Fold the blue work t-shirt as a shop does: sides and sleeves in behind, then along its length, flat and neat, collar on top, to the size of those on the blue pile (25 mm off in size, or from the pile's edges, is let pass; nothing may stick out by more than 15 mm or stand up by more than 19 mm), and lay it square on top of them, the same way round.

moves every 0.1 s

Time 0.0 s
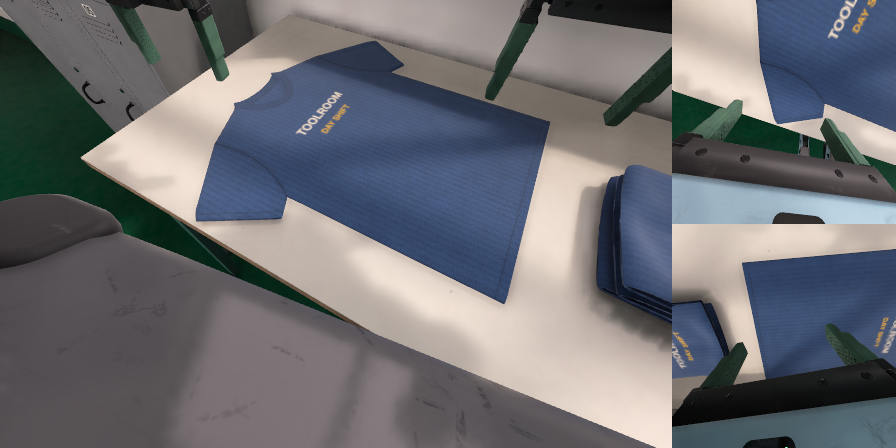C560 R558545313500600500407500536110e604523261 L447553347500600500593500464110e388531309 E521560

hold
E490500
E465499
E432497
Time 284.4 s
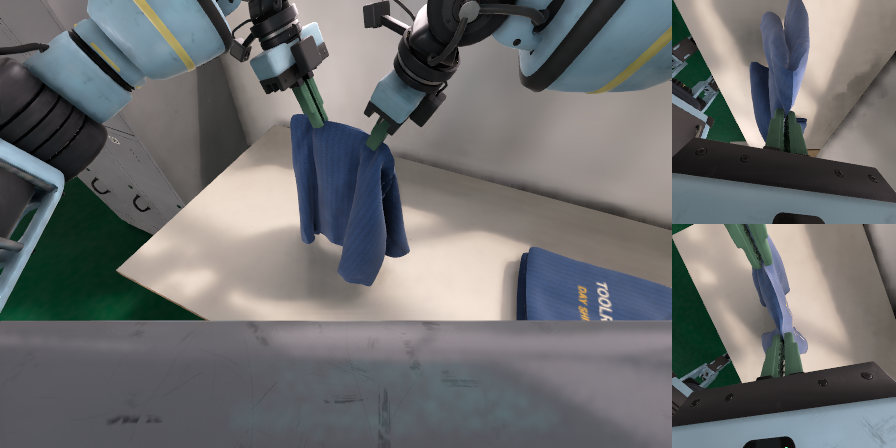C552 R516563340474593527558493581004e602521299 L495563355537592488557488581004e422536310 E500552

R497502495501517499500e491488501 L507502507503517498500
R497503496501517498500 L507503507503517498500
R496502497501517498500 L507503507503517497500
R495502497502517498500 L508502507503516497500
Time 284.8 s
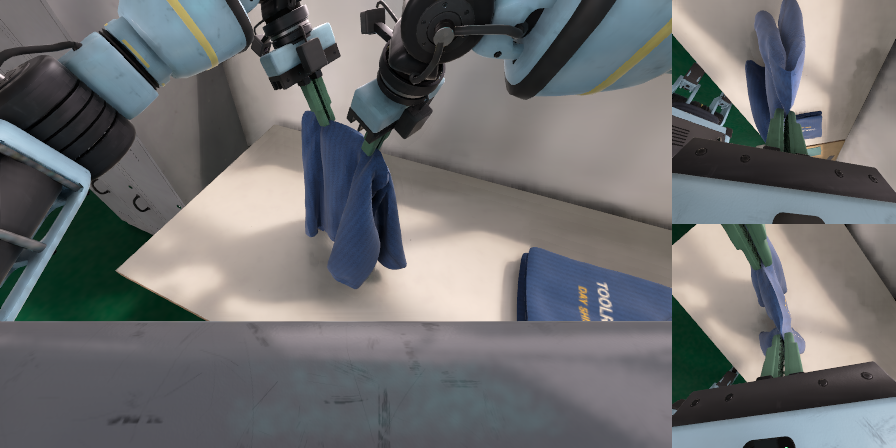C552 R514564338484593534576490564004e597516300 L498564357536592483575482563004e430536311 E500552

R496502498501517498500 L508502506502517497500
R496502498501517499500 L508502506502517497500
R496502499501515499500 L508502506502515497500
R497502499501509499500 L505501504501510498500
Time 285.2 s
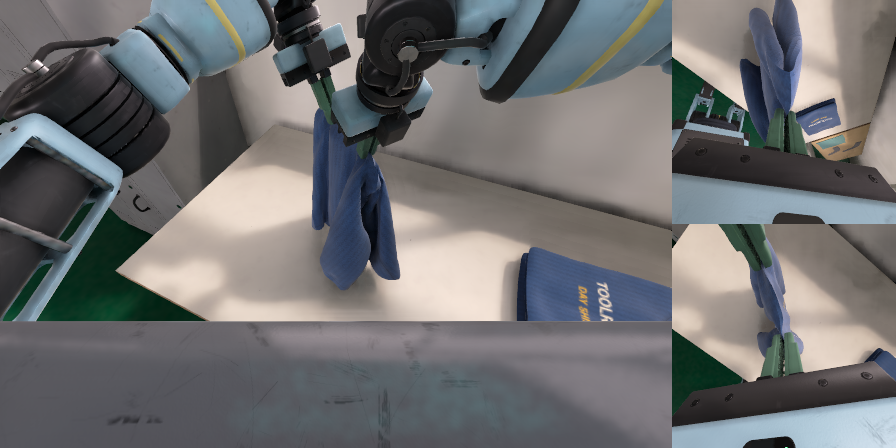C552 R512565337496592539591487540004e590513301 L502565360535590475588476540004e441534311 E500552

R499500499500504499500
L500500500
R499500500
hold
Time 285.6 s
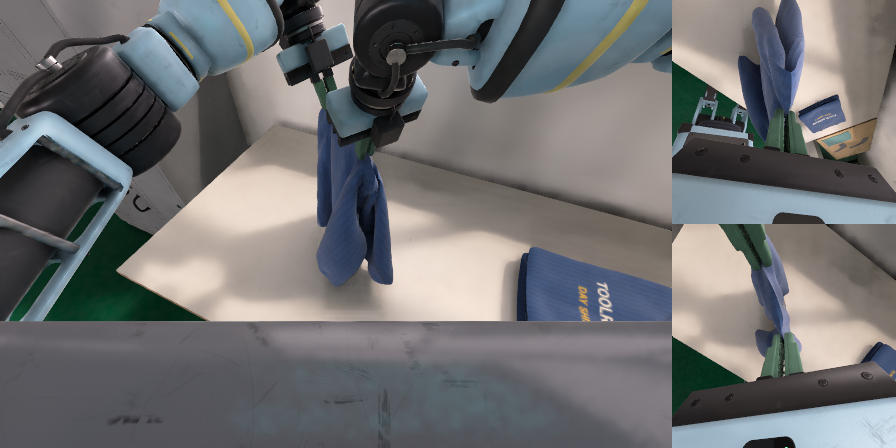C552 R512565337498592539592486537004e589513302 L502565361535590474590476537004e443534311 E500552

R500500500
B500500497
B500501490
B501503479
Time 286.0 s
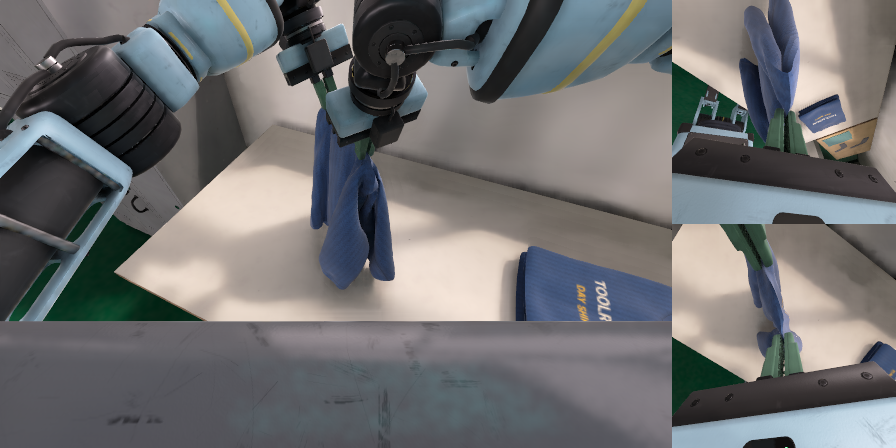C552 R512565337498592539592486537004e589513301 L502565361535590474590476537004e444534311 E500552

B502505468
B503507458
B503508448
B503509440
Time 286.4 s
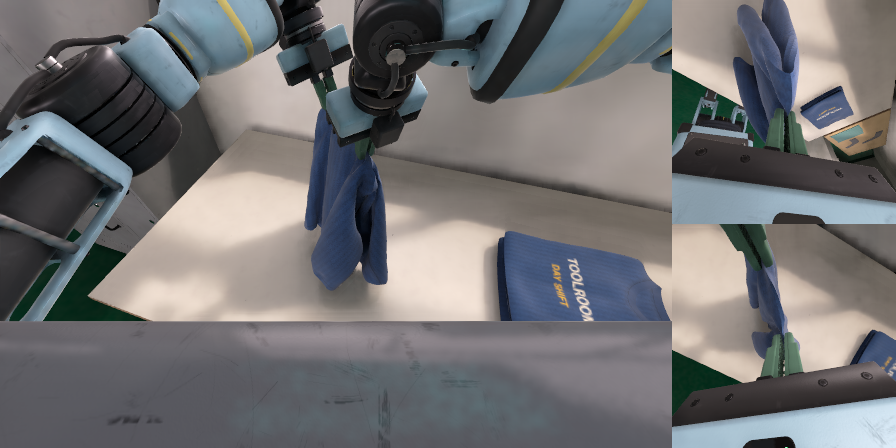C552 R512565337498592539592486537004e589513302 L502565361535590474590476537004e443534311 E500552

B503510433
B504510428
B505511424
B505511422
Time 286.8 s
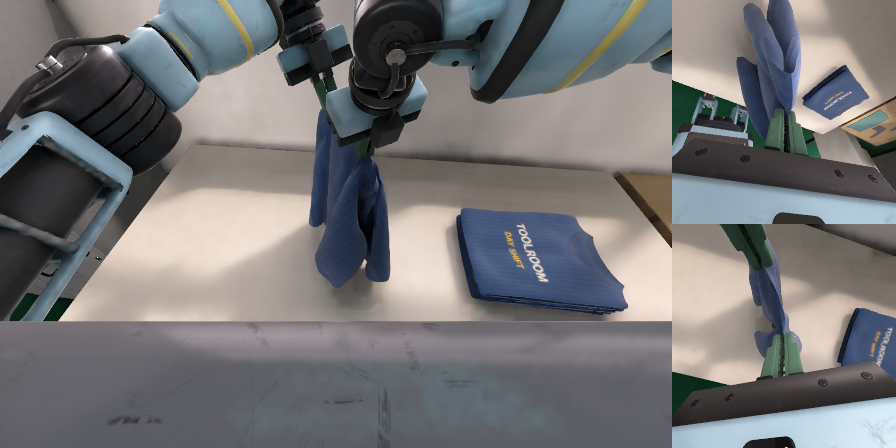C552 R512565337498592539592486537004e589513302 L502565361535590474590476537004e443534311 E500552

B504511421
B504511422
L501499499501500500500 B504511424
B504511428
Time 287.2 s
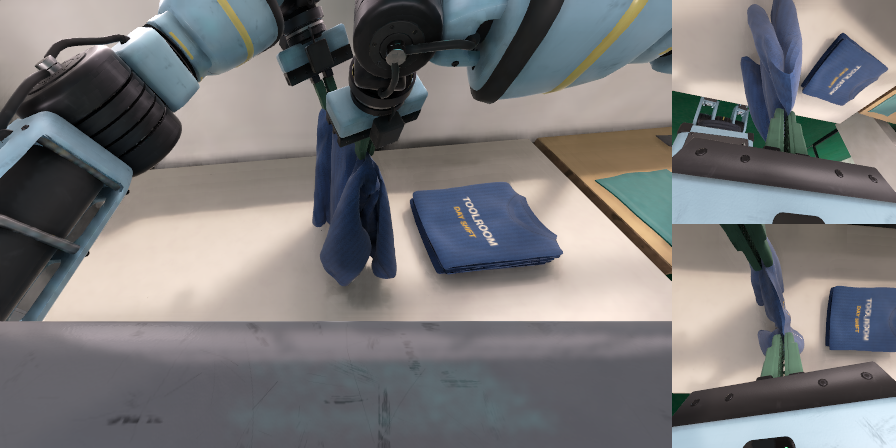C552 R512565337498592539592486537004e588513302 L502565361535590474590476537004e443534311 E500552

B504510434
B504509441
B503507449
B502506459
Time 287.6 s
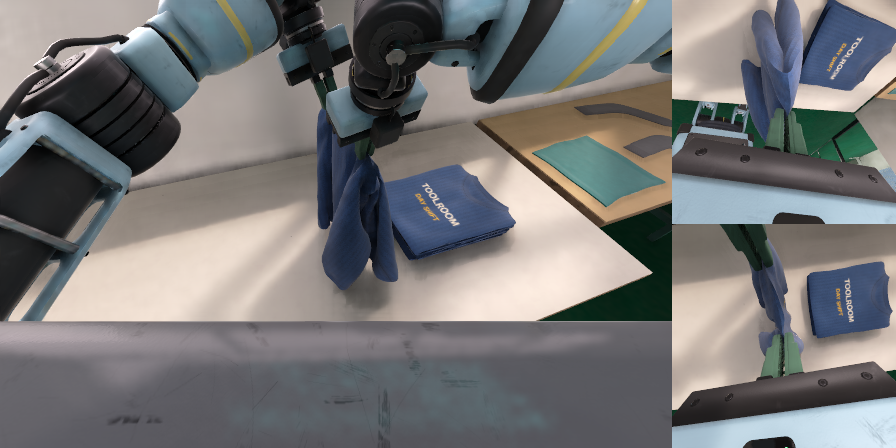C552 R512565337498592539592486537004e589513302 L502565361535590475590476537004e443534311 E500552

B501504469
B501503479
hold
hold
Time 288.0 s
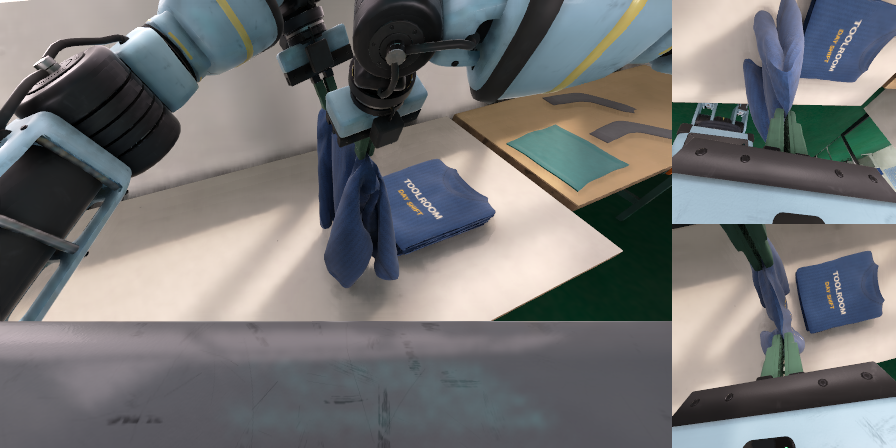C552 R512565337498592539592486537004e589513302 L502565361535590475590476537004e443534311 E500552

hold
hold
hold
R500500500 L500500500
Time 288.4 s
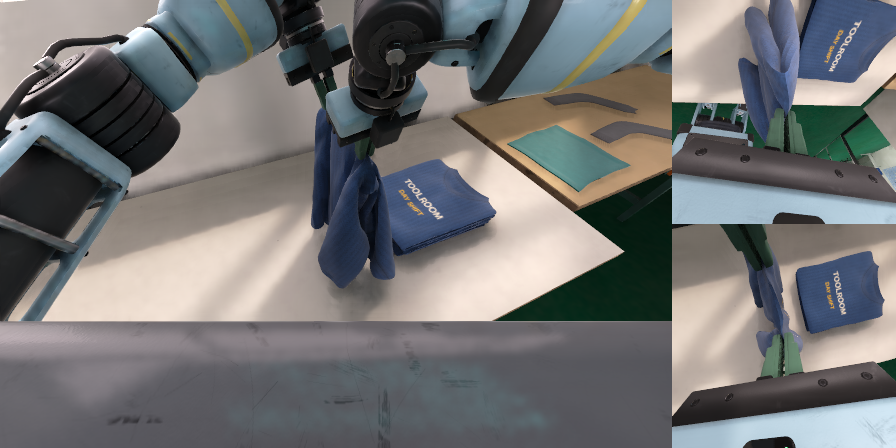C552 R512565337498592539592486537004e589513302 L502565361535590475590476537004e443534311 E500552

hold
hold
hold
hold
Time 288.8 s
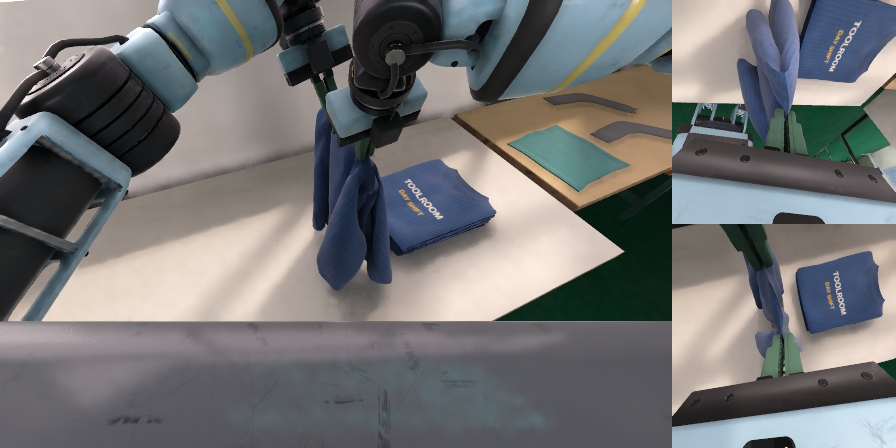C552 R512565337498592539592486537004e589513302 L502565361535590475590476537004e443534311 E500552

hold
hold
hold
hold
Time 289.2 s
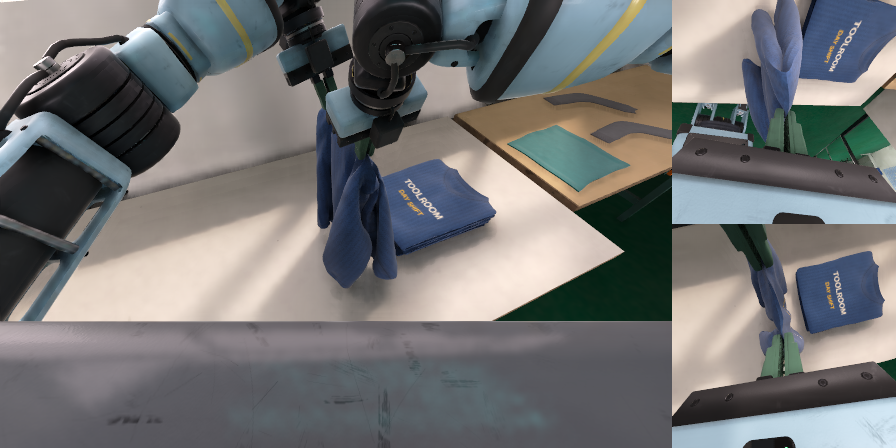C552 R512565337498592539592486537004e589513302 L502565361535590475590476537004e443534311 E500552

hold
hold
hold
hold
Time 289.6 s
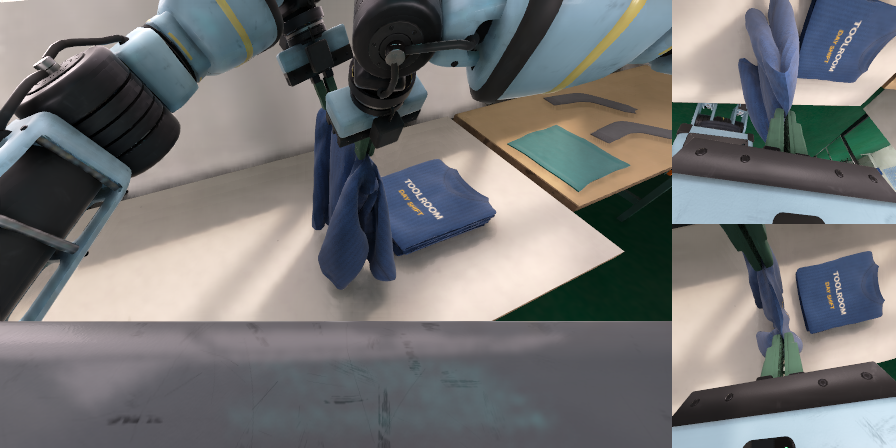C552 R512565337498592539592486537004e589513302 L502565361535590475590476537004e443534311 E500552

hold
hold
hold
hold
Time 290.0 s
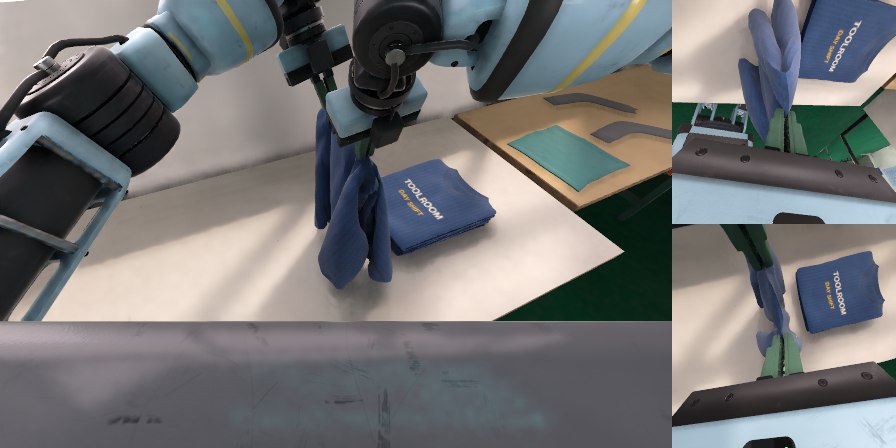C552 R512565337498592539592486537004e589513302 L502565361535590475590476537004e443534311 E500552

hold
hold
hold
hold
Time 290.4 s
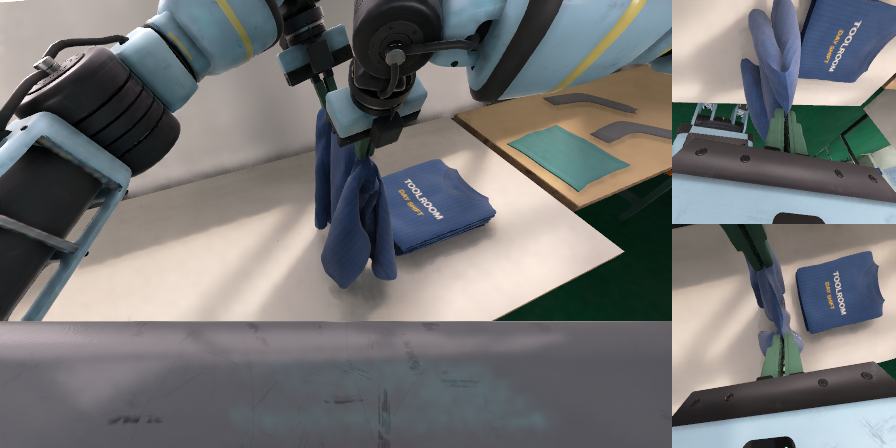C552 R512565337498592539592486537004e589513302 L502565361535590475590476537004e443534311 E500552

hold
hold
hold
hold
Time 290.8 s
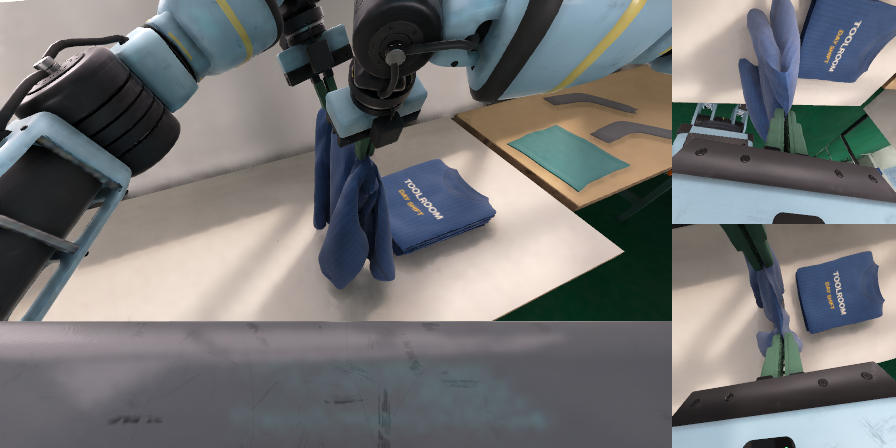C552 R512565337498592539592486537004e589513302 L502565361535590475590476537004e443534311 E500552

hold
hold
hold
hold
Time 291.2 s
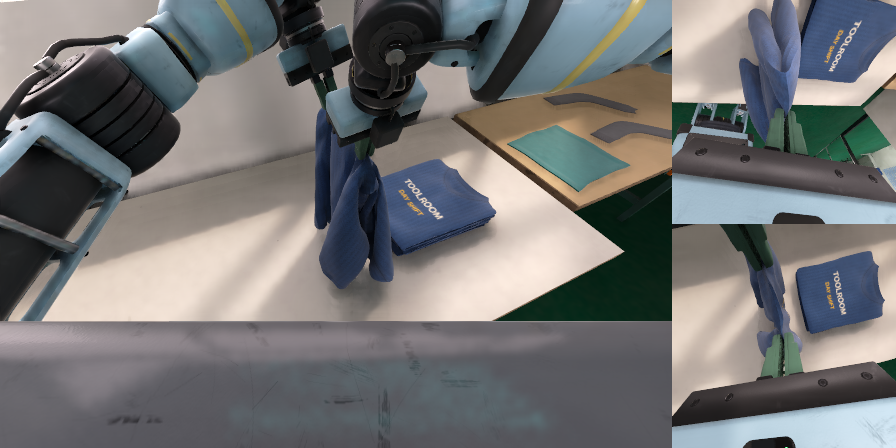C552 R512565337498592539592486537004e589513302 L502565361535590475590476537004e443534311 E500552

hold
hold
hold
hold
hold
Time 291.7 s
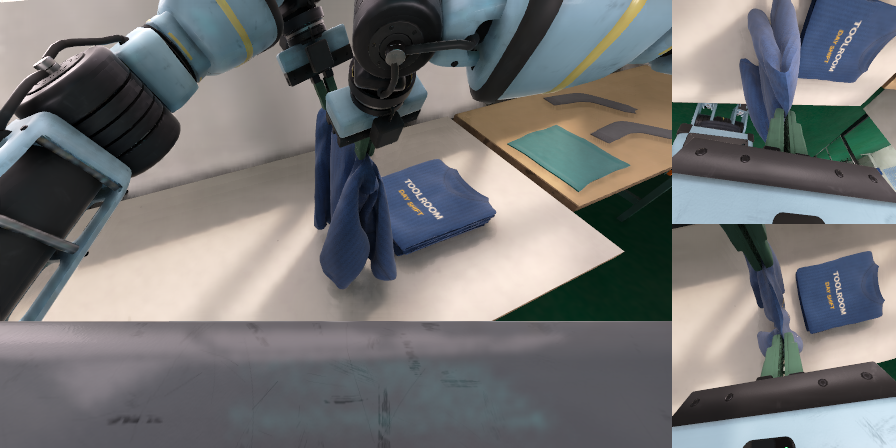C552 R512565337498592539592486537004e589513302 L502565361535590475590476537004e443534311 E500552

hold
hold
hold
hold
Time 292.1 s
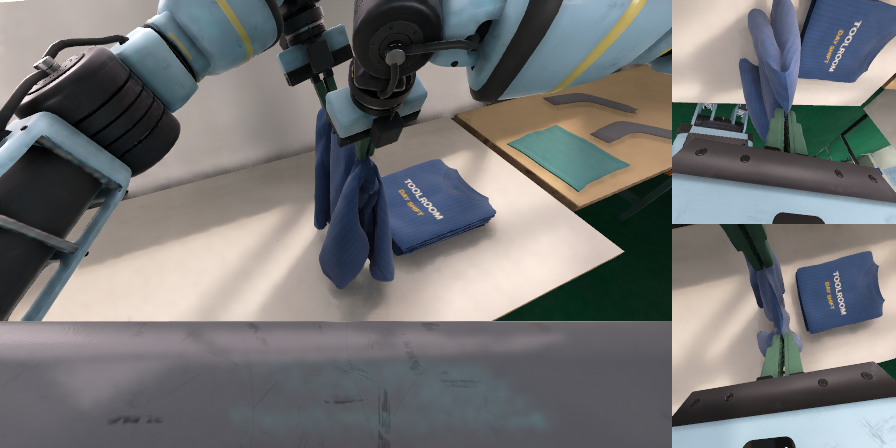C552 R512565337498592539592486537004e589513302 L502565361535590475590476537004e443534311 E500552

hold
R498506498500500499500 L497507499500500499500
R496513497501500498500 L494513498501500498500
R494516497 L493517497501500498500
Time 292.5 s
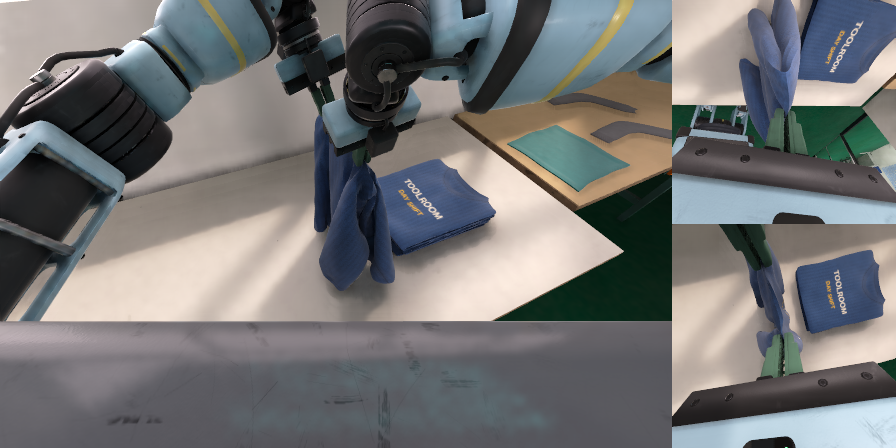C552 R510569336500592540591484537004e587514303 L501569360536590475589474537004e439537311 E500552

R493515497501500498500 L492515497501500498500
R487513494 L487513495501500498500
R481512491501500498500 L481512492501500497500
R477512490 L476511490501500497500
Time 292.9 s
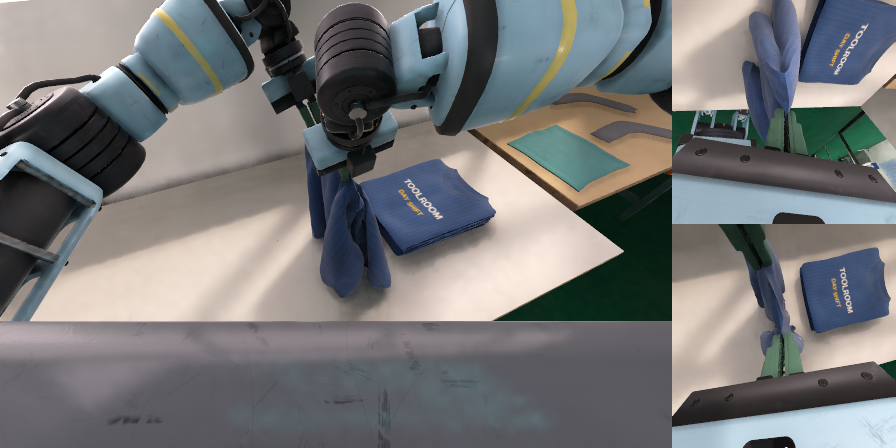C552 R504575334502591541591481537004e581515305 L494575357540589477588470536004e428543311 E500552

R476512491500500498500 L475511490501500497500
R477511491 L477511490501500497500
R477511490501500499500 L478511490501500497500
R477512489501500499500 L477512490501500497500
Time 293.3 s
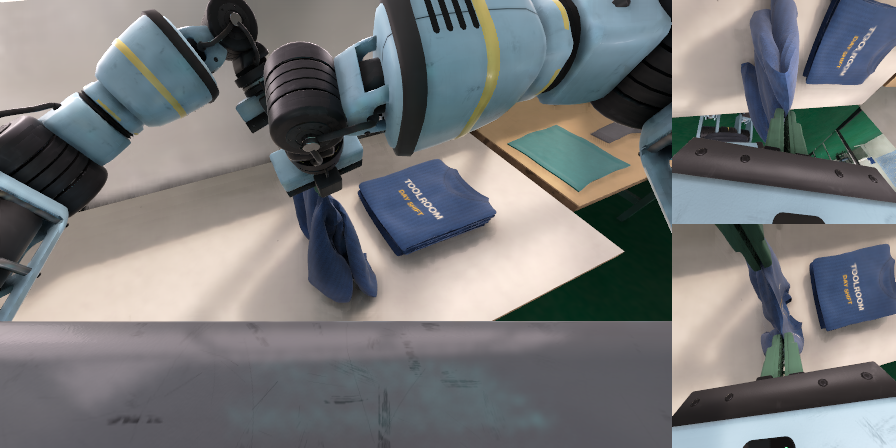C552 R494580329504591541591479537004e569517307 L484580353544587478587465536004e413549308 E500552

R477513489501500499500 L477513489501500497500
R477513489501500499500 L477514489501500498500
R478513489500500498500 L477514489501500498500
R478514490500500498500 L478513490501500497500
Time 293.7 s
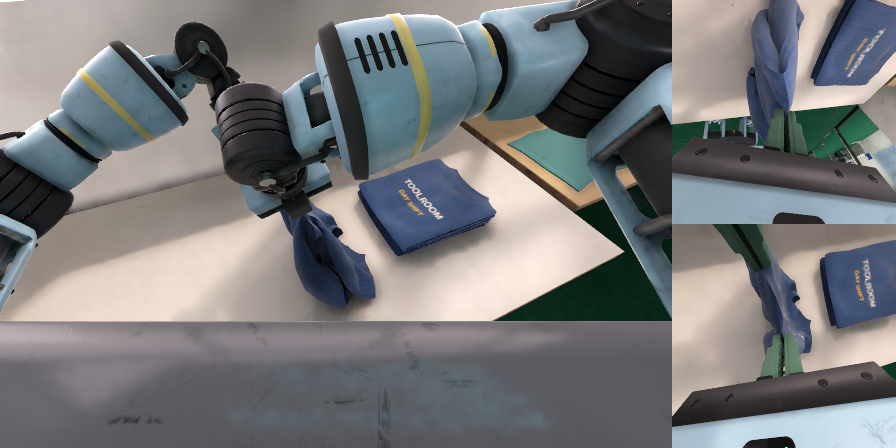C552 R484586325506591542590477537004e558520308 L474586348547586480585461535004e401555302 E500552

R478514489e473504498 L478513490501500497500
R479513489501500499500 L479514490501500497500
R481513491501500499500 L481514490501500498500
R482514491501499499500 L482514490501500498500
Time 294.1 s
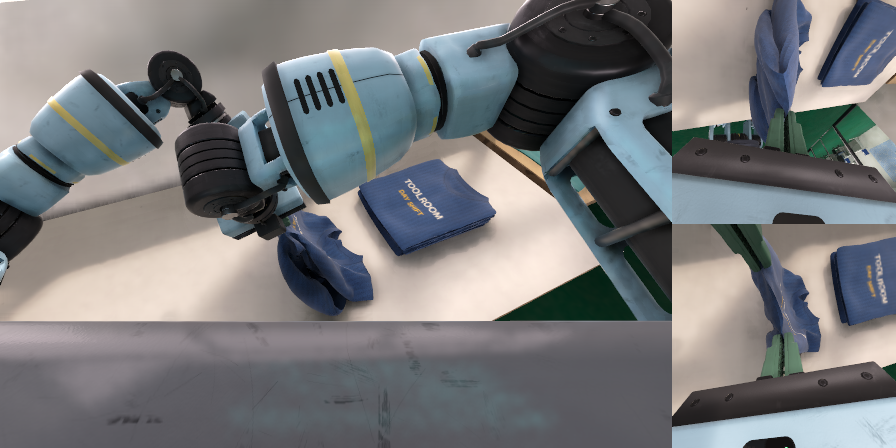C552 R476592321508590543590475536004e547522307 L466592344550584481584458535004e391559295 E500552

R482513491501500499500 L482513491501501498500
R482514490500500498500 L482513491501501498500
R483513491 L483513492501500498500
R490508495501500499500 L489508495
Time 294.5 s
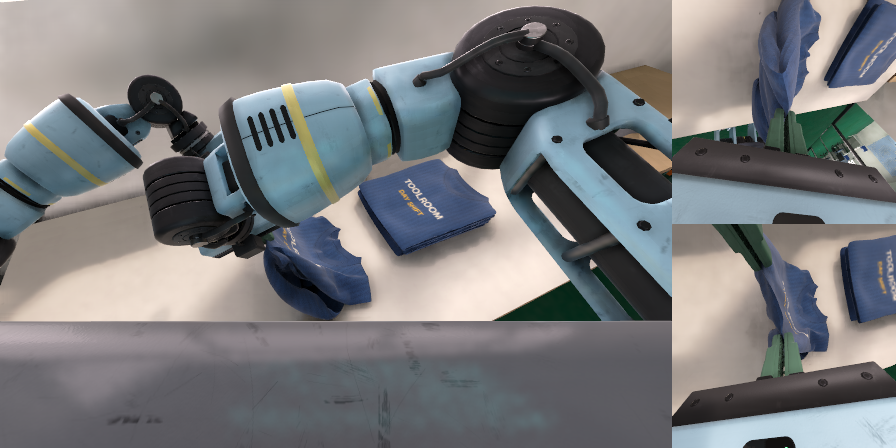C552 R469597317510590543589473537004e537526305 L459597341553583482583455534004e384563289 E500552

R497502498501500500500
hold
L501500500
hold
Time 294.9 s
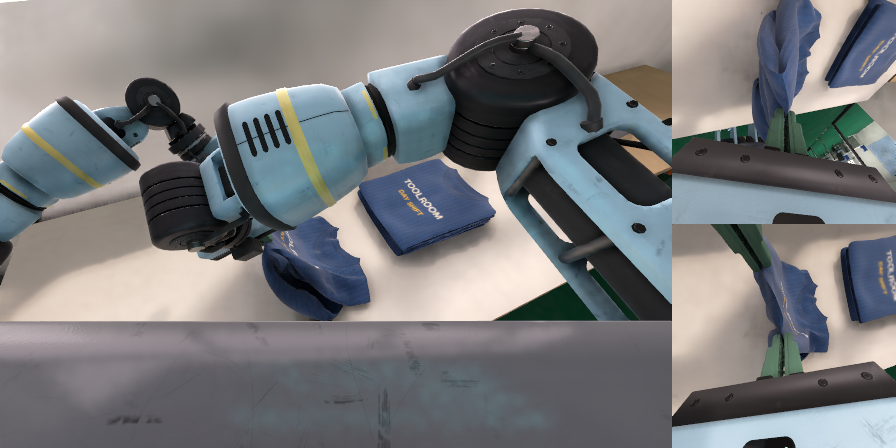C552 R468598317510589544589472536004e535526305 L458598340553583482582455534004e383563288 E500552

hold
L499500500
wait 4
R500500500
R501500501
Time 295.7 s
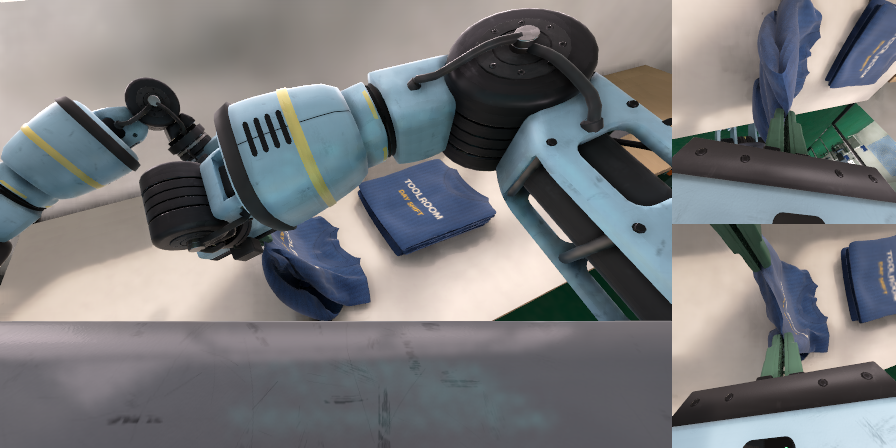C552 R468598317510589544589472537004e536526305 L458598340553583482582455534004e383563288 E500552

R502500501 L502500501 B500501500
R503500501 L503500502 B499503501
R504500501 L504500502 B498504501
R504500501 L504499501 B498505501
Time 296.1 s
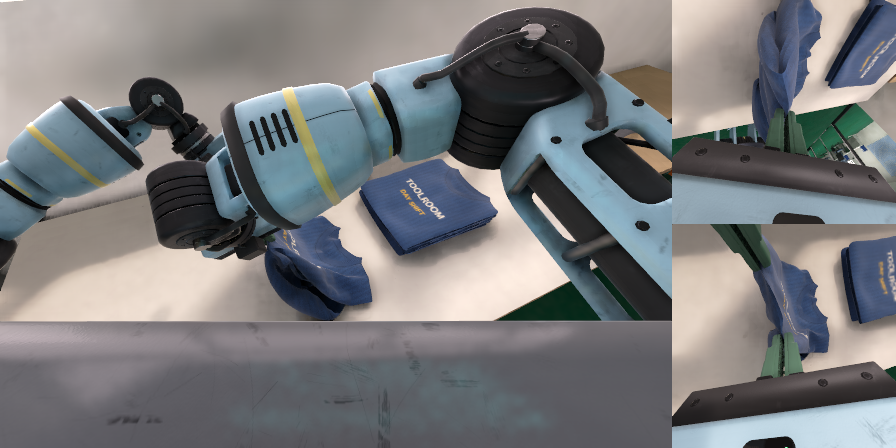C552 R469598317510589544589472537004e537526306 L459598341553583482582455534004e384563289 E500552

R506499502 L506499502 B498506501
R508499503 L508500503 B498507501
R509500503500501500500 L509501504500501500500 B498507501
R509500503 L510500504 B497508502
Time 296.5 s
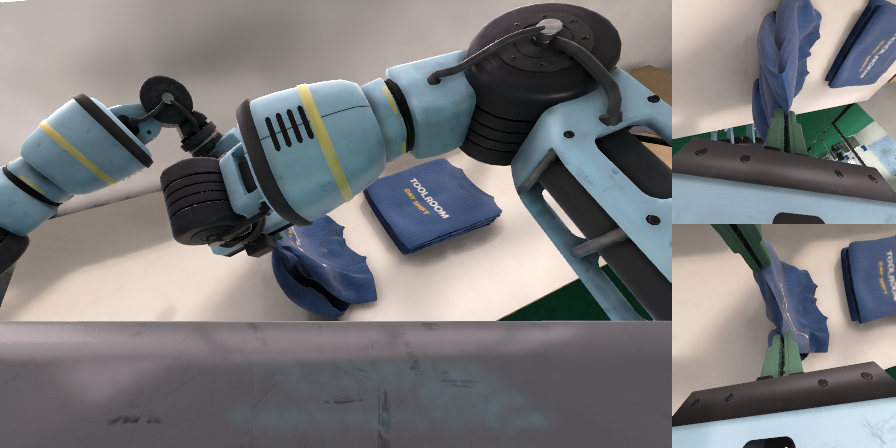C552 R472598318510589544589473536004e540526306 L462598342553583482583455533004e386563291 E500552

R510500504 L510500504 B497509502
R511500503 L511500503 B496510502
R512500504 L512500504 B496511502
R514500504 L514500505 B496512502
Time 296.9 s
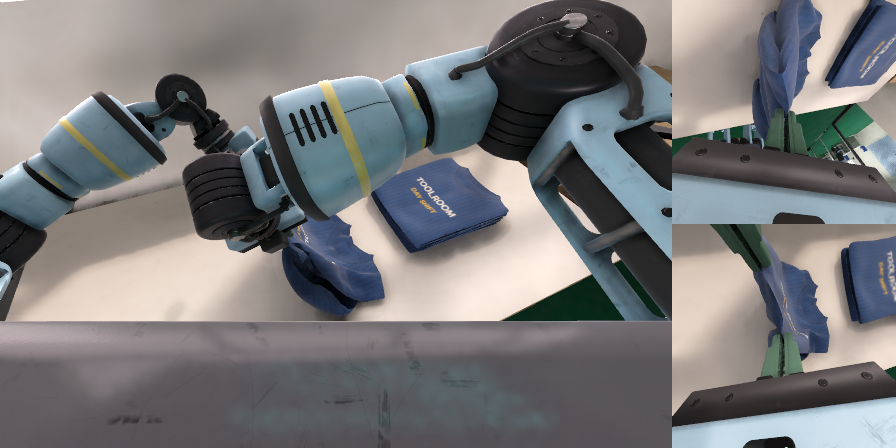C552 R477598320510589544589473536004e544525307 L467598344553583482583455533004e390564294 E500552

R514500505500501500500 L515499505 B496513502
R515500505 L515500505500501500500 B495513503
R515500505 L515500505 B495514503
R516499504500501499500 L516500506 B495514503
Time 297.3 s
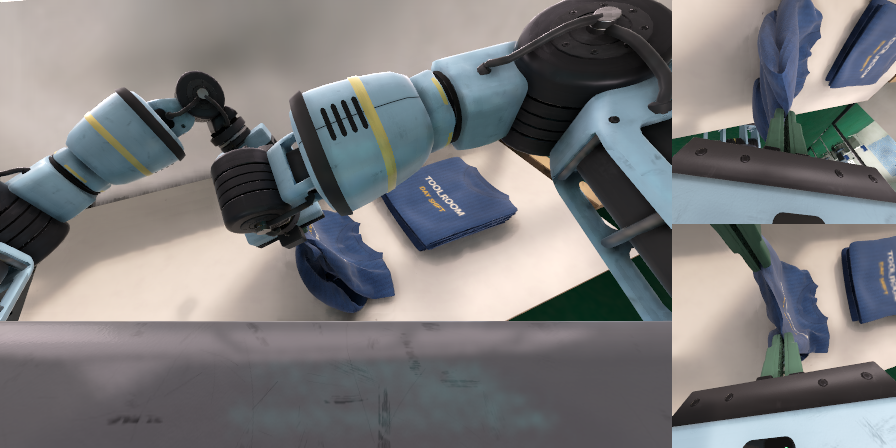C552 R483598322510589544590473535004e551525309 L474598346552583481583455532004e395564297 E500552

R517499505 L517499506 B495515503
R517500506 L518500506500501499500 B495515503
R517500506 L518500506 B495516503
R518500506500501500500 L518500506 B495516503
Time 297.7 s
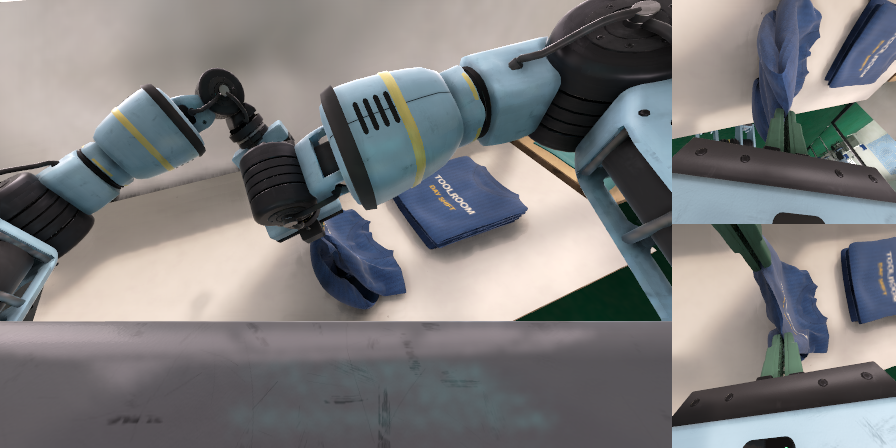C552 R491598325511589544590472534004e558524309 L482598348553583480583454532004e402564301 E500552

R518500505 L518500506 B494516503
R518500505500501500500 L519500506 B494516503
R519499505 L519499506501501500500 B494516503
R519499506500501500500 L518499506 B494516503
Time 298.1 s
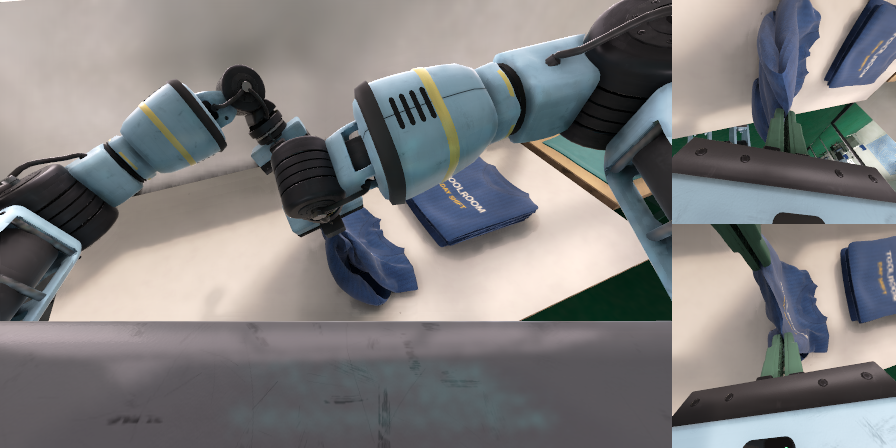C552 R500597327512589544590472533004e567524310 L491597351553583481583454530004e410563305 E500552

R518500506e517496498 L518501506 B495516503
R517500505e516496498 L519500506500501500500 B495516503
R518500505e517497498 L518499506 B495516503
R518501505500501500500 L518500505 B494516503
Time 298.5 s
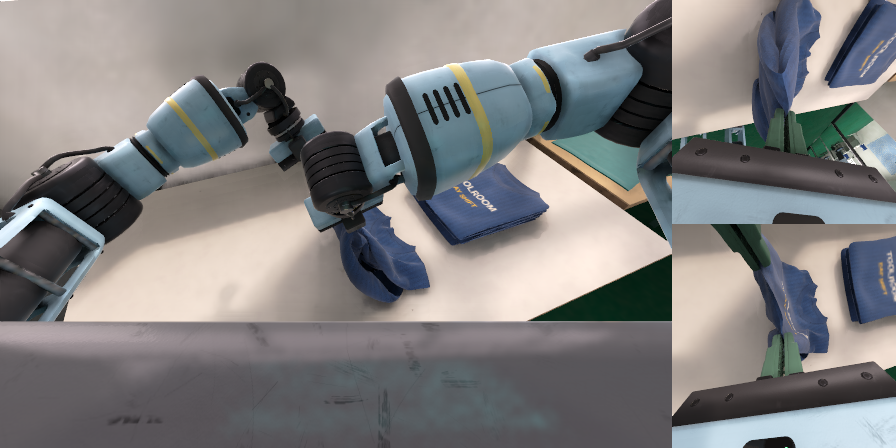C552 R508598329512589543590472532004e574522308 L499598353552583480584454530004e419562307 E500552

R517499504500501500500 L518500505 B494515503
R517499504 L517500505 B495515503
R517500505500501500500 L517500505500501500500 B495515503
R516501505 L516500506 B495514503
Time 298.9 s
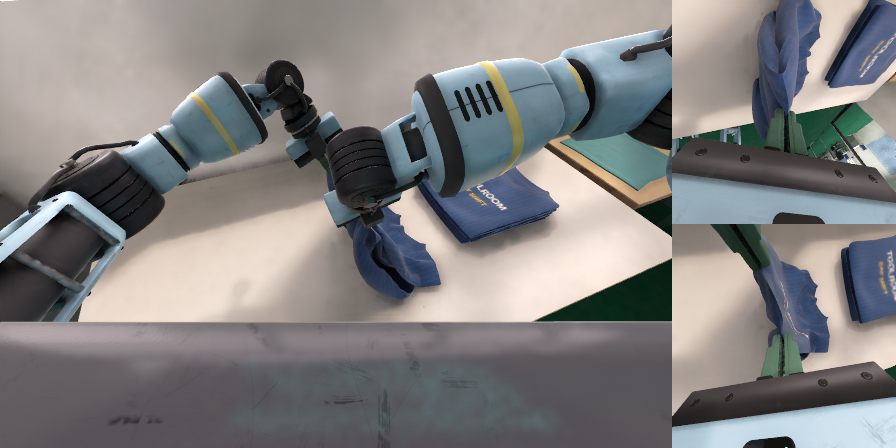C552 R514597331512589543591473531004e580522307 L505597355552583479584454529004e426561309 E500552

R515500504 L515500505 B495513502
R515499504 L515499504 B496512502
R514500503 L515500504 B496512502
R512500503500501500500 L513501504 B496511503
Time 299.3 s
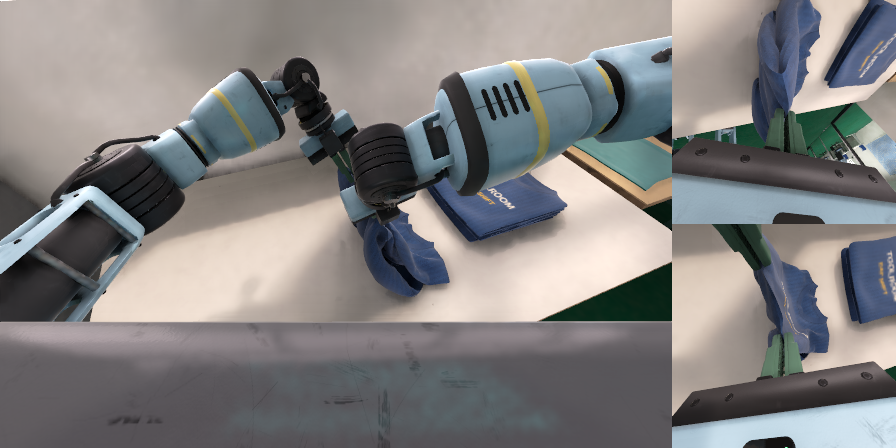C552 R521598333512589543591472531004e587522306 L512598357552583479584454529004e434559310 E500552

R511500503 L511500504500501500500 B496511502
R510499503 L511499503 B497510502
R510500503 L510499503 B497509502
R509500503 L509500503 B498507502
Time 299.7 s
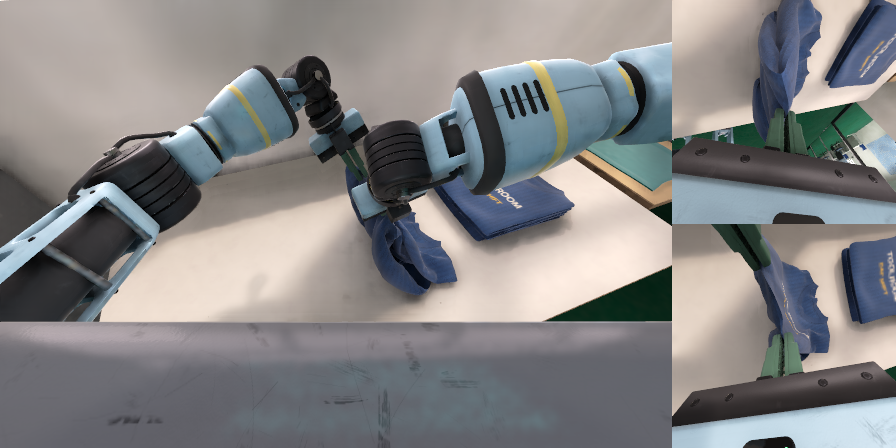C552 R525597335513589543591472530004e591523304 L517597359552583479584454528004e440558310 E500552

R508500502 L508500502 B498506501
R507500501 L507500502 B498506501
R506500501e503497497 L506500502 B498505501
R504500501500501500500 L504500501 B499504501
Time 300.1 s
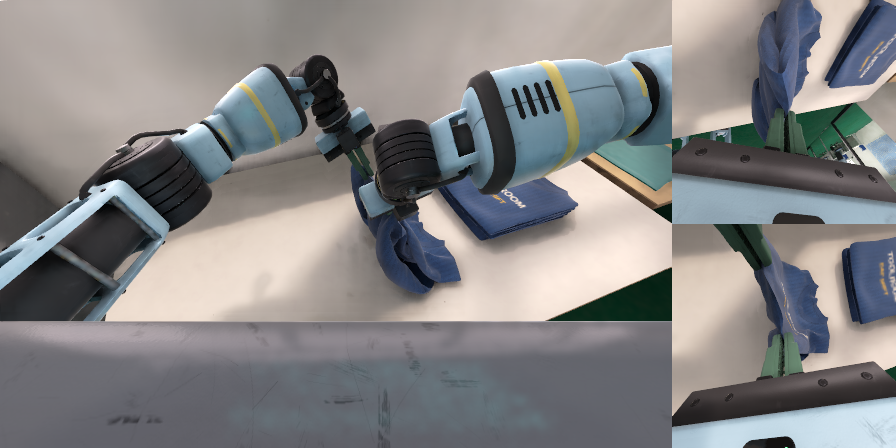C552 R528598336513589543591472530004e594523304 L520597360552583479584454528004e444557310 E500552

R503499501 L503500501 B499503500
R503501500
L501500501
hold
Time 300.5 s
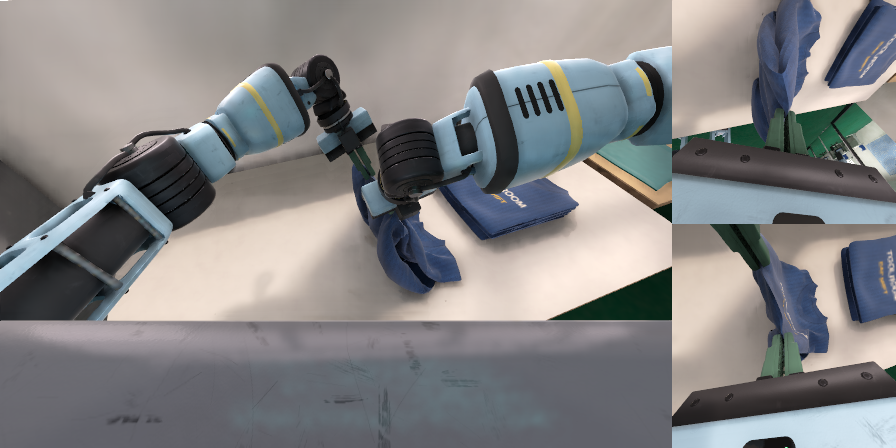C552 R529598336513589543591473530004e594522303 L520598360552583479584454528004e445557310 E500552

hold
hold
hold
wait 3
R498501499 L499501499
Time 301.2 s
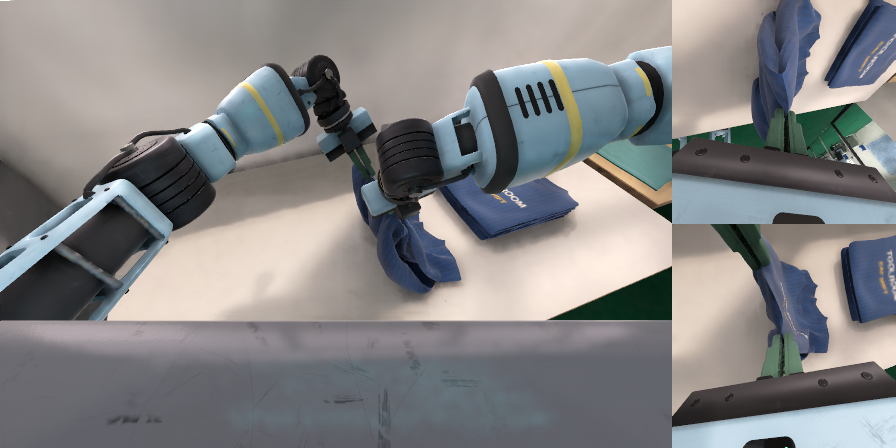C552 R529598336513589543591473530004e594522303 L520598360552583479584454528004e445557310 E500552

R490510497500500498500 L491510497501500499500
R482519494501500496500 L483519495501500497500
R477523493501500495500 L477524493
R477523494502500495500 L477523493501501498500
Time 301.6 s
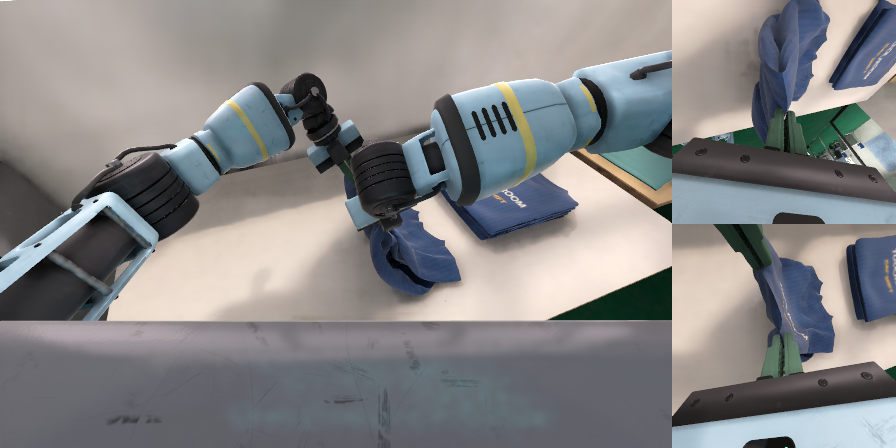C552 R522604334517588544590468530004e585526307 L514605358554582479583452528004e436563309 E500552

R478523493502500495500 L478523493501501498500
R479524492501500496500 L479523492500500498500
R478524492501500496500 L478524493
R478526493502500496500e464516504 L478526493500500499500
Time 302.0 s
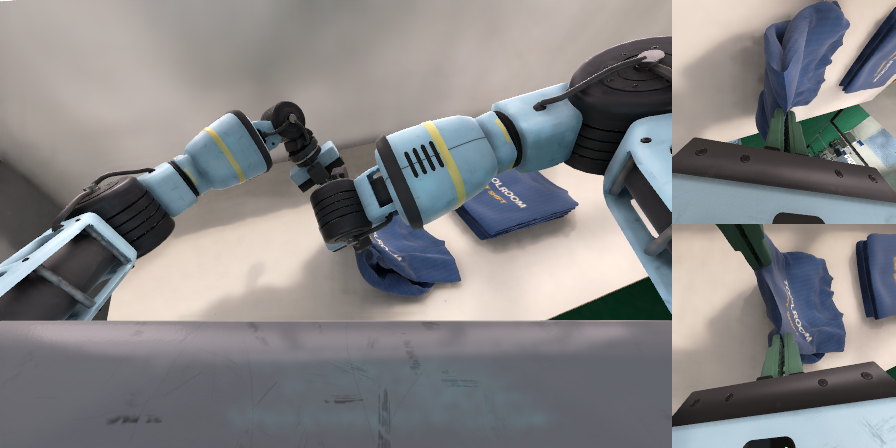C552 R513615331523586546588462529004e569533311 L505615355556580480582450527004e425570306 E500552

R478527493502500496500 L478527493501500498500
R478527492501500496500 L478527493
R478526492501500496500 L478527493500500499500
R478526493502500496500 L478526493500500499500
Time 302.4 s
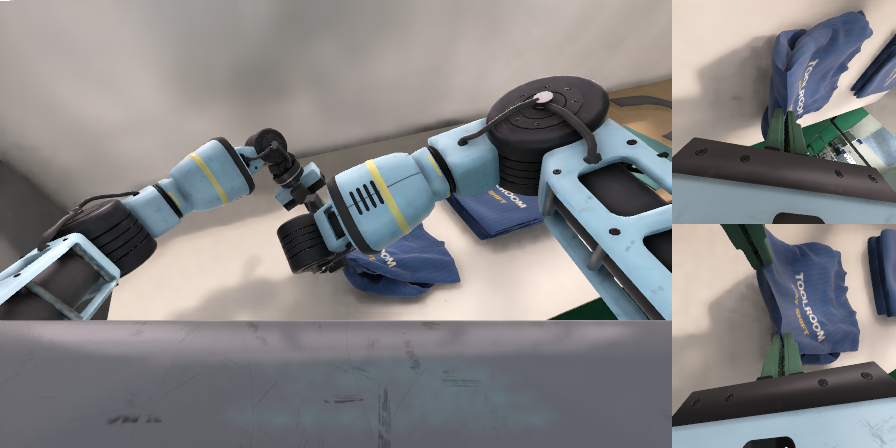C552 R503627327528583547585456528004e554542311 L495627352558579480581448527004e416577301 E500552

R479526493502500496500 L479526493501500498500
R479526493501500496500 L480525493501500498500
R480525494501499497500e477530492 L479525493501500498500
R480525493501499498500e481534490 L479525494501500498500
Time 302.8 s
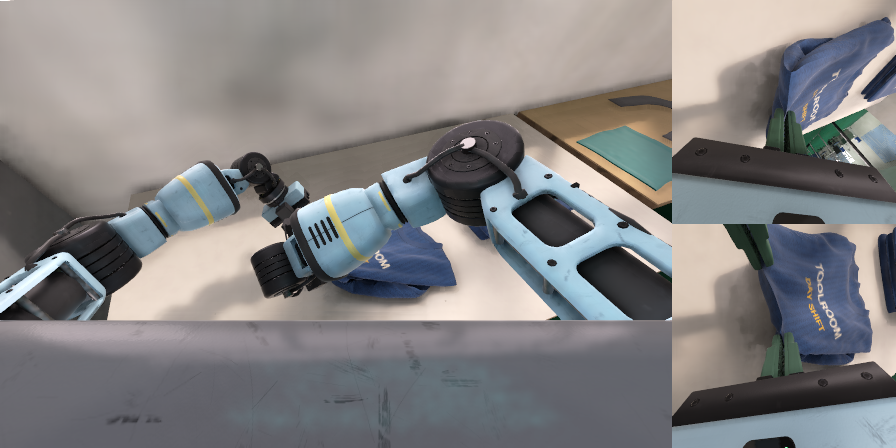C552 R494638325533581549582450527004e542553308 L486638349560578481580445526004e410583296 E500552

R480526493501500498500e482537487 L480526493501500498500
R481523494501500497500e484536485 L481523494501500498500
R488515495e491524490 L488516496
R496505498
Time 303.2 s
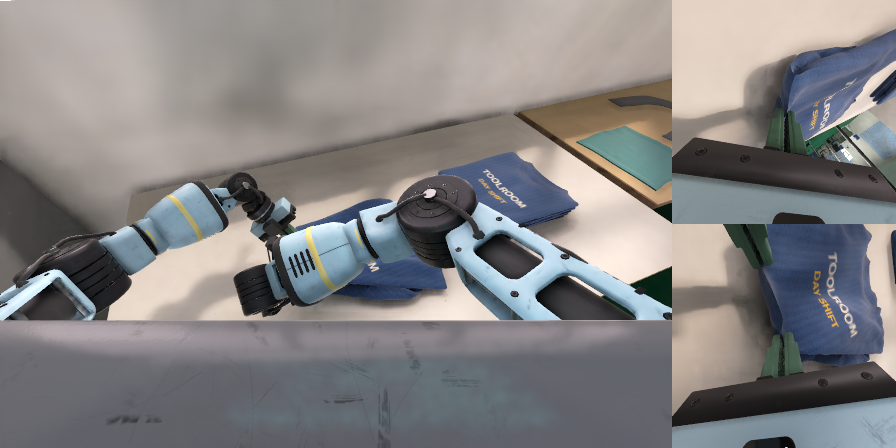C552 R487647322536579550580447527004e535567303 L479647346562576482578443525004e406587292 E500552

hold
hold
hold
hold
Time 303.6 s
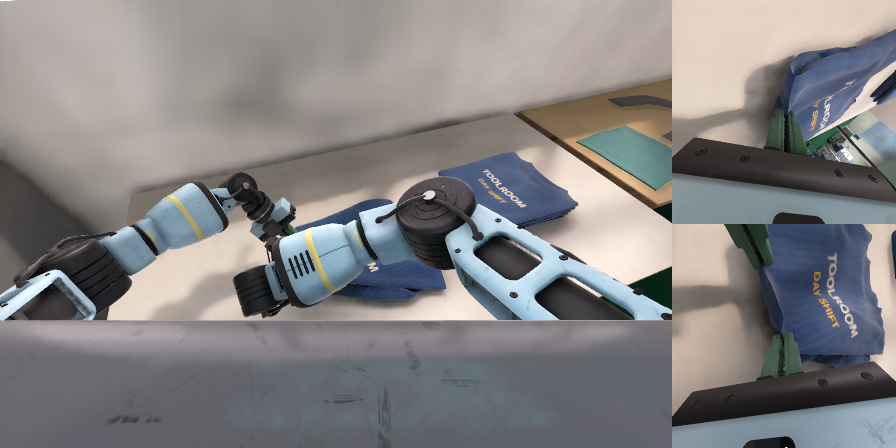C552 R487647322535579550581447527004e535567303 L479647346562577482578443525004e406587292 E500552

hold
L500500500
R499503500 L499502499
R497507499 L496507499500500499500
R497508499500500500505 L496509499499499499505
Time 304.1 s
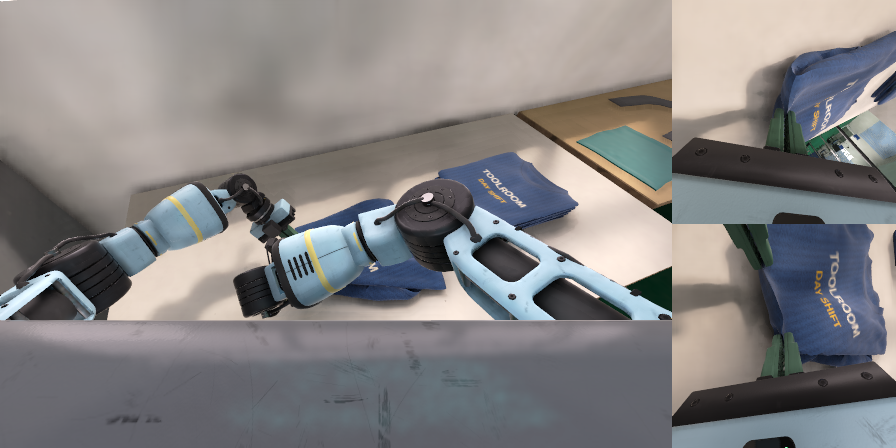C552 R486649322536579550581447526004e534568302 L478649346562576482578443525004e406588291 E500552

hold
R499501500 L500500500500500500500
hold
R500500500500500500508 L500500500500500500509
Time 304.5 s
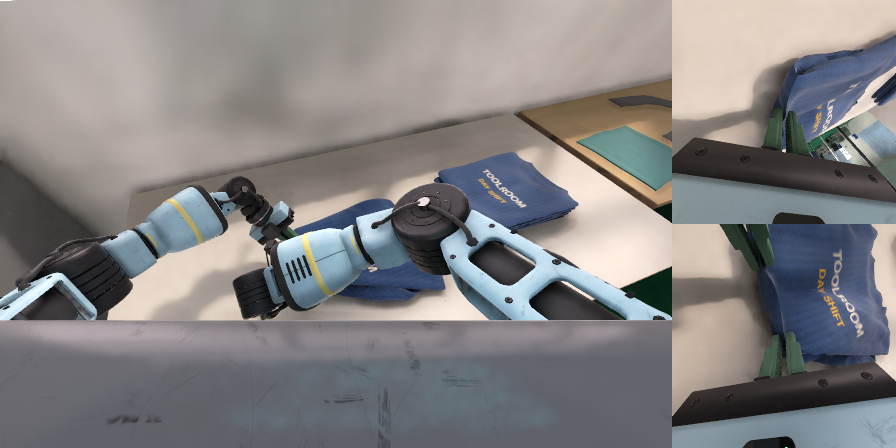C552 R486650322535579550581447526008e534569302 L478650346562576482578442526007e406588291 E500552

hold
hold
hold
R500500500500500500508 L500499500500500500508
hold
